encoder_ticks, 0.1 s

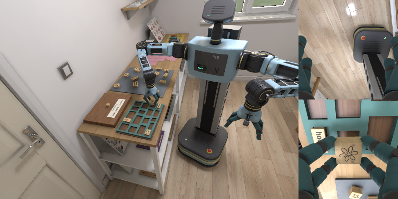R joints 100 77 -110 127 -95 80 -57, 375 -287 63, 0 -1 -100, 29 -96 0, 33, tips 18 -24 131, 19 25 131, -19 25 131, -19 -24 131. L joints 100 68 -89 113 97 -98 135, 431 287 180, 0 0 -100, 0 -100 0, 112, tips 19 66 131, 19 -66 131, -19 -66 131, -19 66 131. Torso joints 664. Base. Camera 1006 268 777, -57 -52 -64, -60 79 -12
3184,2923,794,3491,969,2962,1401,33,18,-24,131,19,25,131,-19,25,131,-19,-24,131,3186,2822,1036,3329,3157,932,3586,112,19,66,131,19,-66,131,-19,-66,131,-19,66,131,664,0,0,2048

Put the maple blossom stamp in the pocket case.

3177,2924,789,3492,960,2952,1400,18,18,-15,128,19,10,126,-19,10,126,-19,-10,126,3186,2822,1037,3329,3157,932,3586,112,19,66,131,19,-66,131,-19,-66,131,-19,66,131,664,0,0,2048
